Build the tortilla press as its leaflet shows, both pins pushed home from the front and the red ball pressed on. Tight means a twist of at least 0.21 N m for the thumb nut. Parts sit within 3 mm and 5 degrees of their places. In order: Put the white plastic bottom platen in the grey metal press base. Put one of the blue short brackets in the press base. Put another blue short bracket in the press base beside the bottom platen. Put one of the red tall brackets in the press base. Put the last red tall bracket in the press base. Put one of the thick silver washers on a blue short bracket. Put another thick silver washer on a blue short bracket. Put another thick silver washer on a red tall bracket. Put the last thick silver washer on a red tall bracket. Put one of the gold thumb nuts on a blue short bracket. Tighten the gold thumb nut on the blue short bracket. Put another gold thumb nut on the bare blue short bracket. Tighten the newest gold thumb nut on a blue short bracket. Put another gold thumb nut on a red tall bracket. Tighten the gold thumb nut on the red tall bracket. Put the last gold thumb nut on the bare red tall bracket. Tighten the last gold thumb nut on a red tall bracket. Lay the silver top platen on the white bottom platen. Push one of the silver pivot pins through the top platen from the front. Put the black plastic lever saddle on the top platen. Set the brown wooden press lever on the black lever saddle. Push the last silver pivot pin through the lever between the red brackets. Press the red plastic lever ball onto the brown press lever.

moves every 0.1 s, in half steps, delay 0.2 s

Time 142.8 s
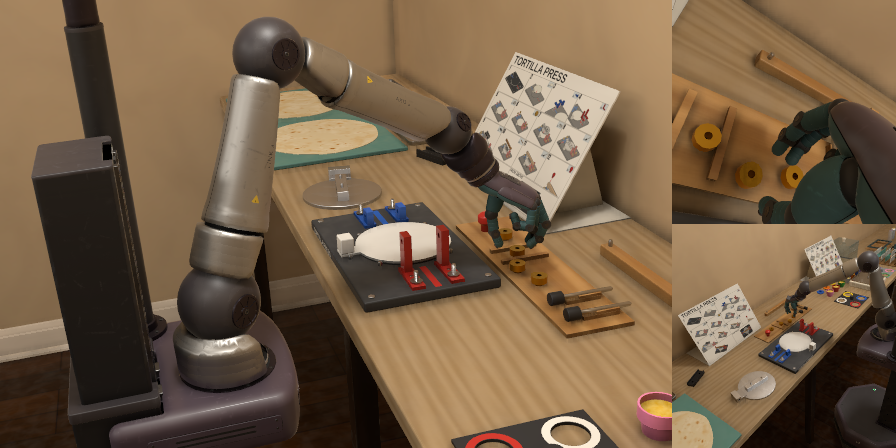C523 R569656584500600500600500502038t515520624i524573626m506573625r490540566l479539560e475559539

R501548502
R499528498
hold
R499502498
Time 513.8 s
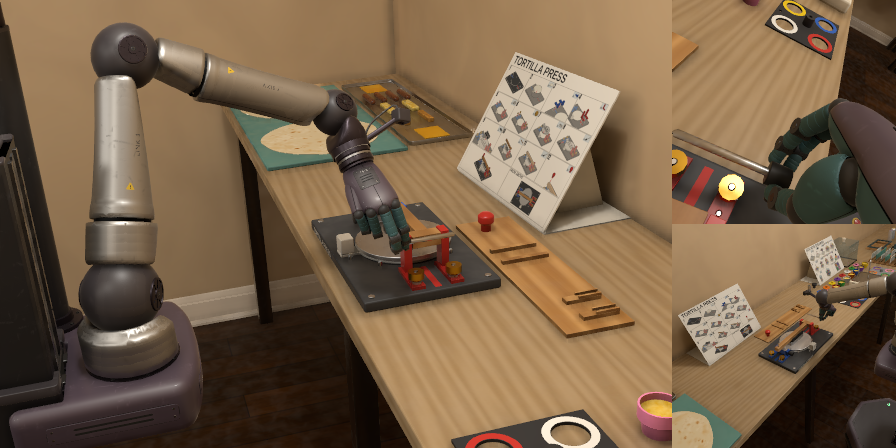C523 R514645568524597507525501403016t514532624i523563626m506564625r490543556l478542551e418560558

R398508519500500500500
R432530514
R465544506
R486544503
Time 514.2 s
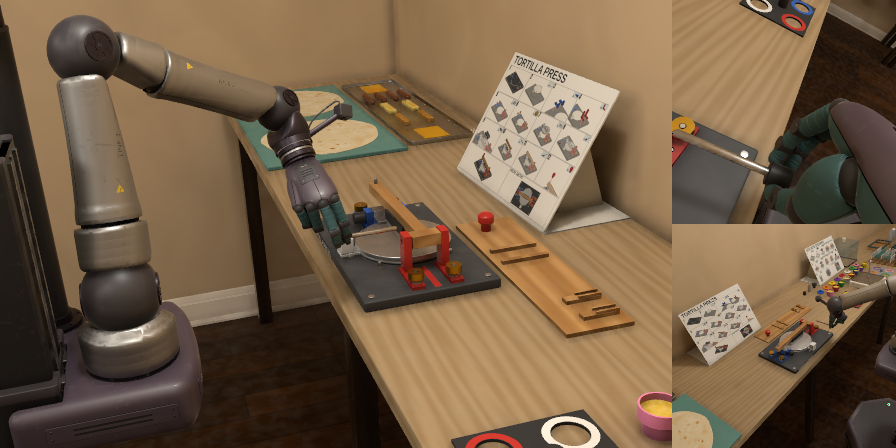C523 R491643573524597507525501403016t514532624i523563626m506564625r490543556l478542551e409555544

R497528499
R501514497
hold
hold
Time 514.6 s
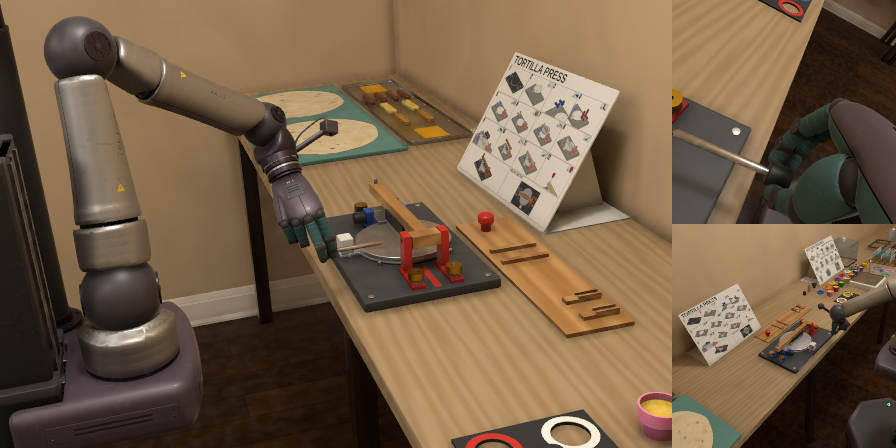C523 R487651574524597507525500403016t514532624i523563626m506564625r490543556l478542551e408556547

hold
R502498499
R505498501
R510498501
R513500502
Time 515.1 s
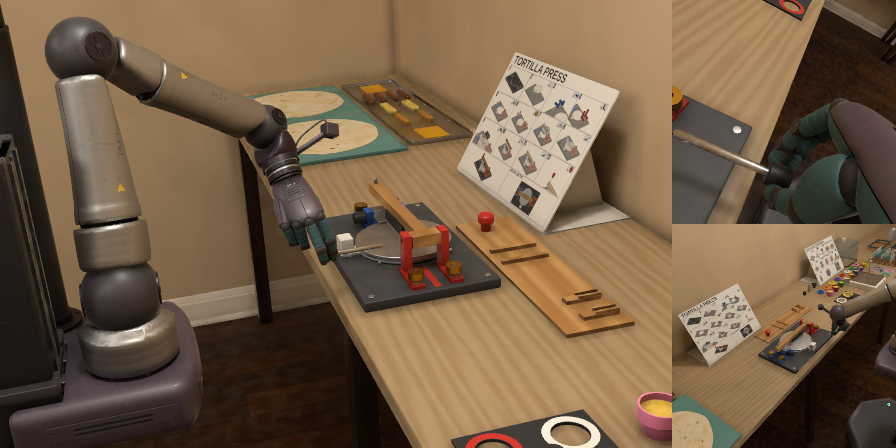C523 R487651574524597507525501403016t514532624i523563626m506564625r490543556l478542551e408556547

R513500502500502500500
R514498504
R514498504
R514498504
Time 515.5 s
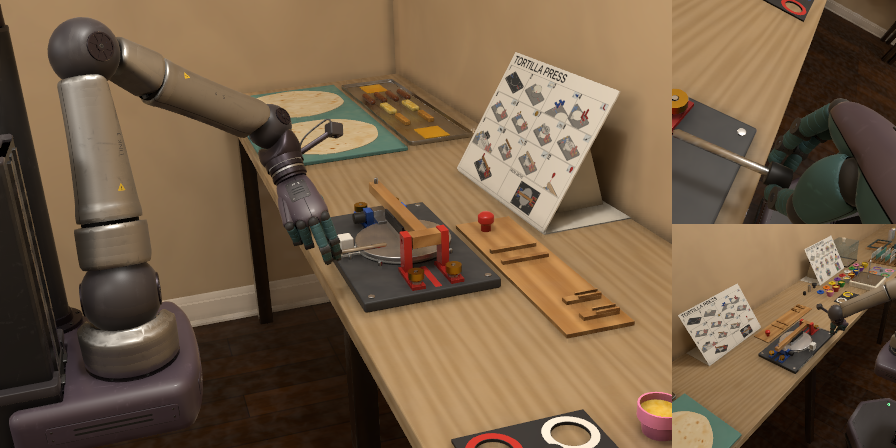C523 R489651575524597507524501403016t514532624i523563626m506564625r490543556l478542551e408557550

R513500502501500497500
R513498502
R513498502
R513498502500502500500
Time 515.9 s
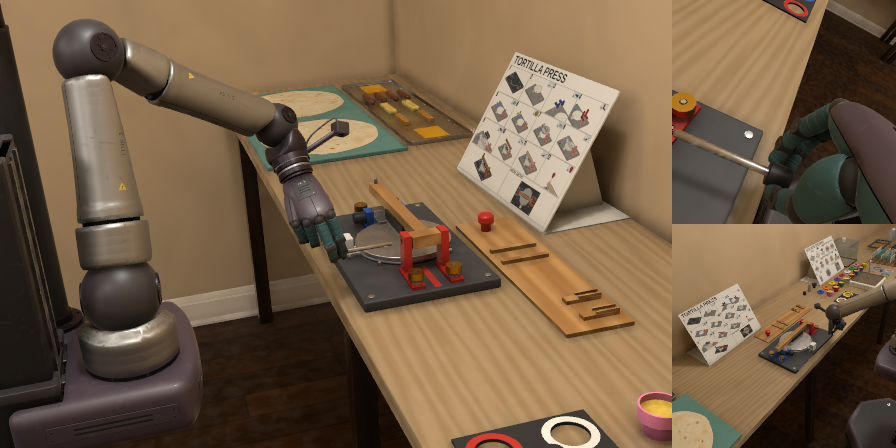C523 R492651576524597506524500403016t514532624i523563626m506564625r490543556l478542551e409558552

R513500502
R510500501
R510498501
R507498500
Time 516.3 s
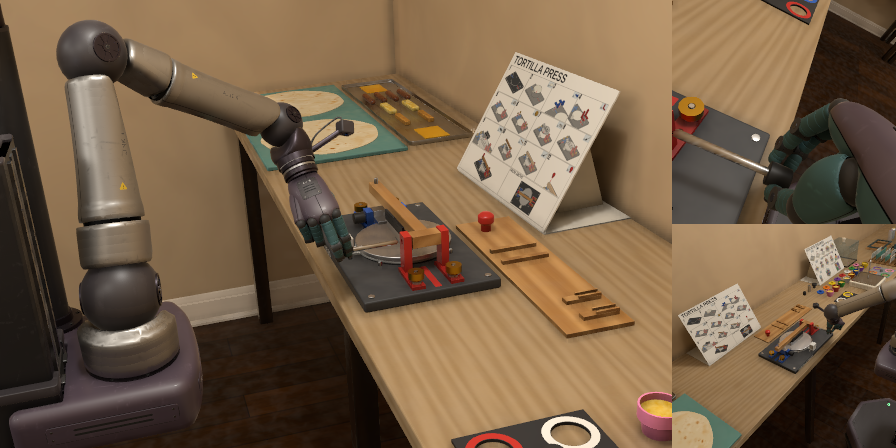C523 R494651576524597506523500403016t514532624i523563626m506564625r490543556l478542551e410559555

R506498499
R506498499
R506498499
R507500500
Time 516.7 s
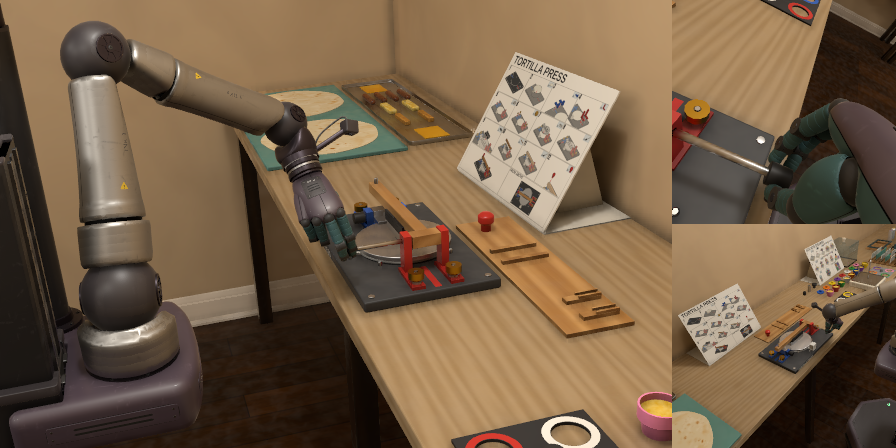C523 R495651577524597506523500403016t514532624i523563626m506564625r490543556l478542551e410559556

R507500500
Rt504519494
hold
hold
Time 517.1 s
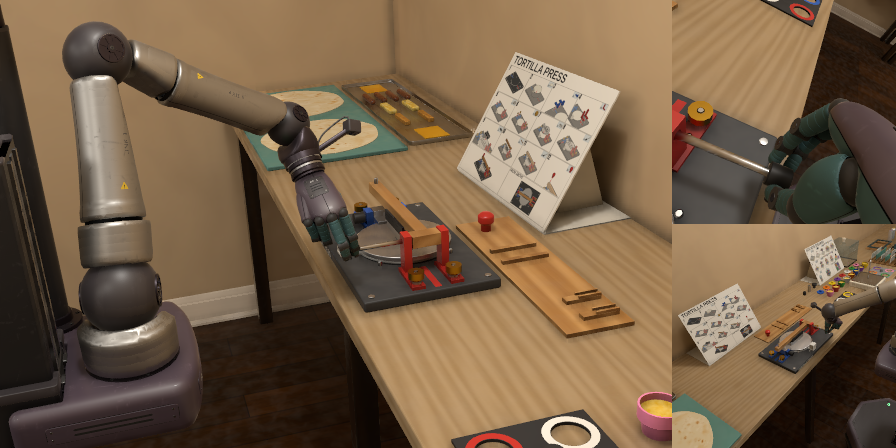C523 R497651577524597506523500403016t514532624i523563626m506564625r490543556l478542551e411560557

R502498499t504522492i498487496m500490496
R504498500t506532486i498482493m500485493l500500501
R510498501t506533485i498481493
R514498504t506533485i497481493
R516498504l501500500
R516498504
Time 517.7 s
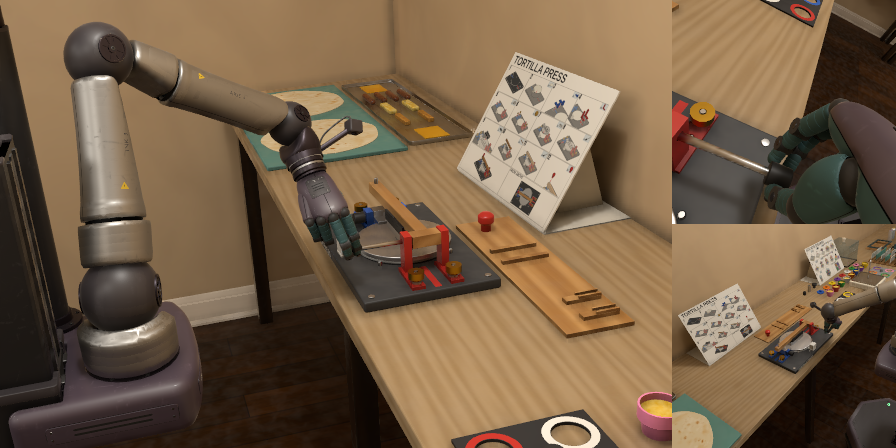C523 R497651577524597506523500403015t515532624i525562626m507563625r490543556l478542551e411560558

R515500503
R515500503
R515500503502498499500
R518498503
